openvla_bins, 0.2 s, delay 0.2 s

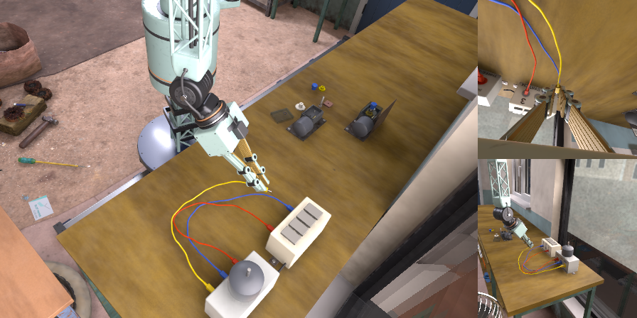R 59 66 999, 51 71 50, 38 -70 61, 11. Base. Camera 885, 11 -63 -77

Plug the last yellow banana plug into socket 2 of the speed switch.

136 145 121 126 145 147 0 128 128 128
